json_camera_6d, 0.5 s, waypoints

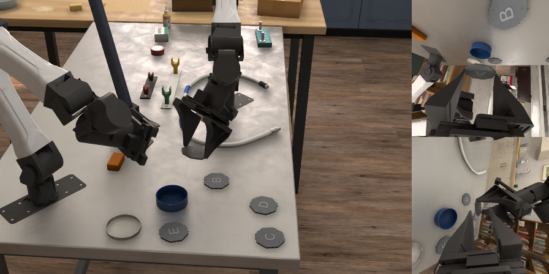R -120 -11 1254, 74 14 66, 38 -90 -24, 36. L -19 25 1294, -49 87 -3, 74 40 -54, 62. Camera 838, -1 -84 -54
{"right": {"position": [-0.120, -0.011, 1.254], "rotation": [-0.557, -0.425, 0.714, 0.376, -0.895, -0.239], "gripper": 0.036}, "left": {"position": [-0.019, 0.025, 1.294], "rotation": [0.455, 0.290, 0.842, 0.742, 0.399, -0.538], "gripper": 0.062}}

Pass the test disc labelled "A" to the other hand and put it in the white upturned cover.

{"right": {"position": [-0.113, -0.010, 1.259], "rotation": [-0.549, -0.428, 0.718, 0.380, -0.893, -0.241], "gripper": 0.036}, "left": {"position": [-0.044, -0.004, 1.306], "rotation": [0.483, 0.516, 0.708, 0.567, 0.431, -0.702], "gripper": 0.058}}
